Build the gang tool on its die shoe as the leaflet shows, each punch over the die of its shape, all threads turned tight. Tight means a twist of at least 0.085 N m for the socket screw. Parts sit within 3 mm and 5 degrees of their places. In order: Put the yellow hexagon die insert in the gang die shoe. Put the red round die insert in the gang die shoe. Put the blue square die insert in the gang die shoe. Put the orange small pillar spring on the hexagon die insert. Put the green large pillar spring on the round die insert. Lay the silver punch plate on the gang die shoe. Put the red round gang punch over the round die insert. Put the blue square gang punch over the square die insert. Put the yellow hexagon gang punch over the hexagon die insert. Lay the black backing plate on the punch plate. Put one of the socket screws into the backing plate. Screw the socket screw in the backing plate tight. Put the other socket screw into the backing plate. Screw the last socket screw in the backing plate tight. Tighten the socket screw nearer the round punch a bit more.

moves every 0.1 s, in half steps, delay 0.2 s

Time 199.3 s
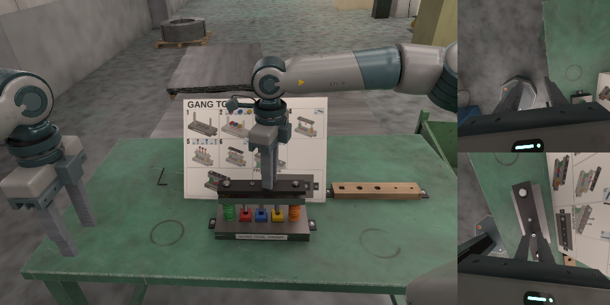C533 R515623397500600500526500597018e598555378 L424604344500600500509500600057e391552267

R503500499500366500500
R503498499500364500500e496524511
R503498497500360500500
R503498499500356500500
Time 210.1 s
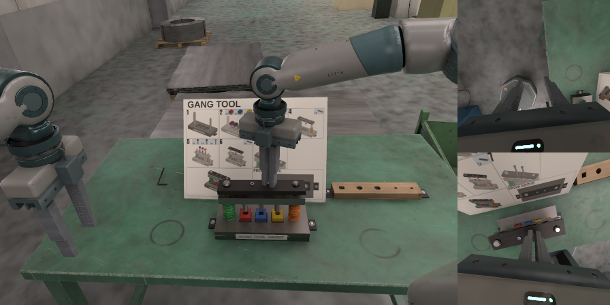C533 R515623397500600500576500435007e592536365 L424604344500600500509500600057e392552268

R503500499501646498500
R503500499501634498500
R503500499501592498500
R503500499500548500500
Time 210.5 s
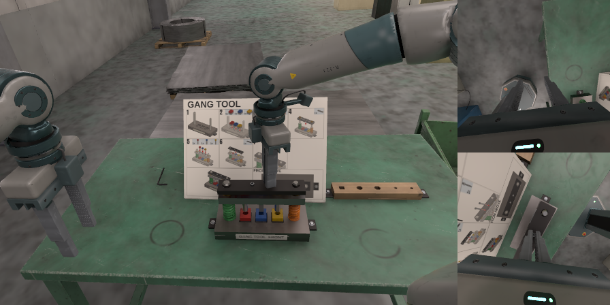C533 R515623397500600500500500400007e585528357 L424604344500600500509500600057e392552268

hold
hold
hold
R503500499500498500511
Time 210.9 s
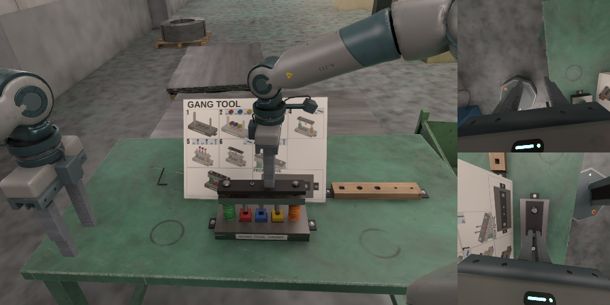C533 R515623397500600500479500402007e583527355 L424604344500600500509500600057e392552268

hold
hold
hold
hold
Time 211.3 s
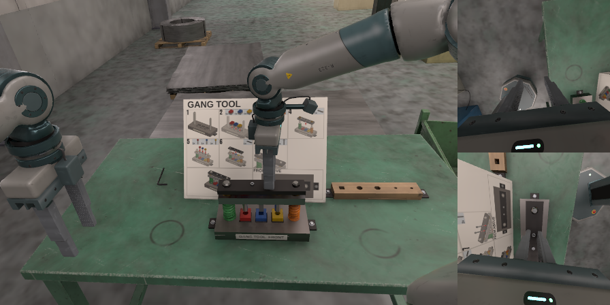C533 R515623398501600500479500402018e583527355 L424604344500600500509500600057e392552268

R503498497500470500500
R503498499500422500500
R504498499500380500500
R504498501499360502500
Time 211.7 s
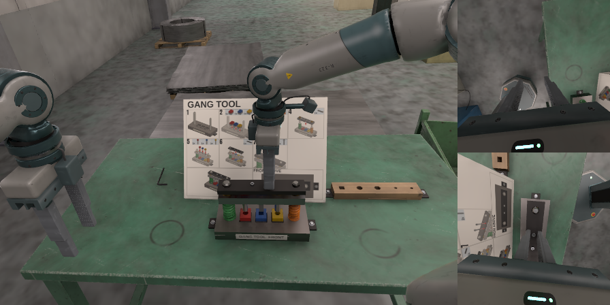C533 R515623397501600500496500400018e585528357 L424604344500600500509500600057e392552267

R504498499499356502500
R503498499500354500500
R501498498502354501500e523546541
R501498498502354501500
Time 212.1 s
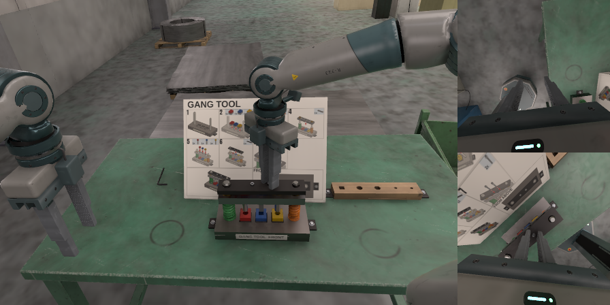C533 R515623398500600500572500431018e592536365 L424604344500600500509500600057e392552267

R501498498499354502500
R503498499500352500500
R504500499500352500500e513550533
R504500499500352500500
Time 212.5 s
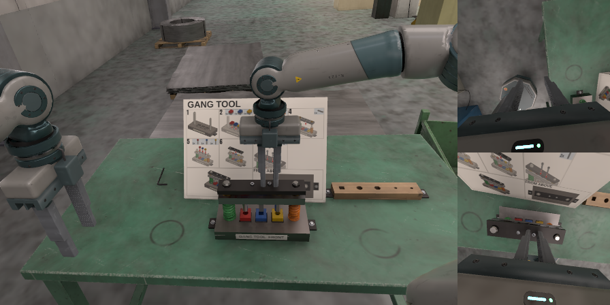C533 R514623397500600500599500511018e595544372 L424604344500600500509500600057e391552267

R503498499500354500500
R501498498500354500500e504546527
R503498499500354500500
R503498499500354500500
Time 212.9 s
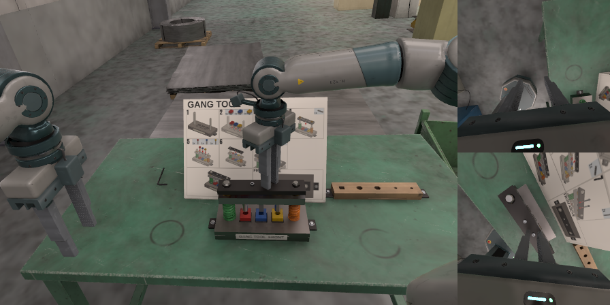C533 R515623398500600500555500584018e597552376 L424604344500600500509500600057e392552267

R503498497500352500500e500540521
R503500499500352500500
R503498499500352500500
R503500499498354499500
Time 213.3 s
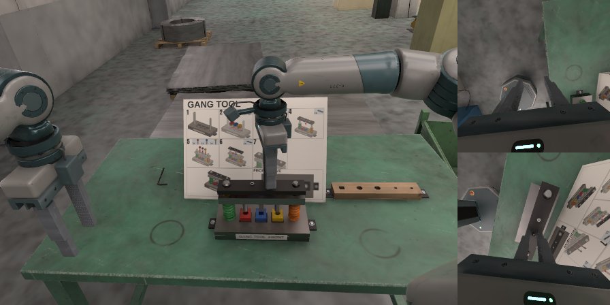C533 R515623398500600500470500596018e598558380 L424604344500600500509500600057e391552267

R503498499498354499500e493536515
R503498499500354500500
R503498497500352500500
R503498497500352500500
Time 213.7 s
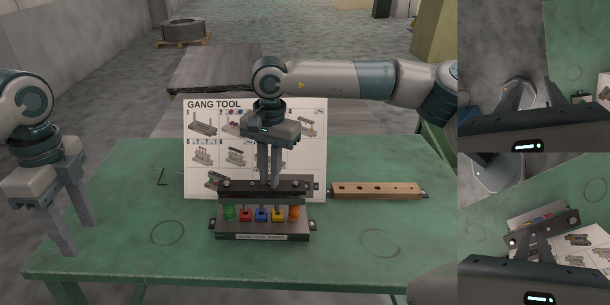C533 R515623398500600499408500539018e598565383 L424604344500600500509500600057e391552267

R503500499500352500500e493530510
R503500499500354500500
R503498499500384500500
R503498499500430500481
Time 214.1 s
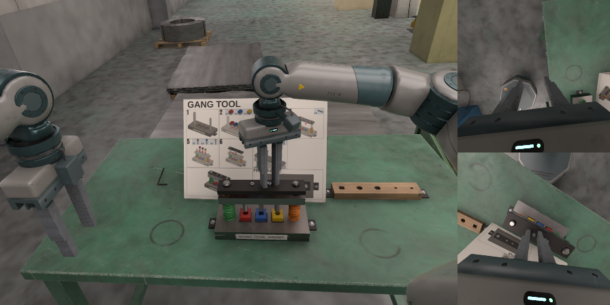C533 R515623398500600500412500453018e597570384 L424604344500600500509500600057e391552267

R503498499
hold
hold
hold
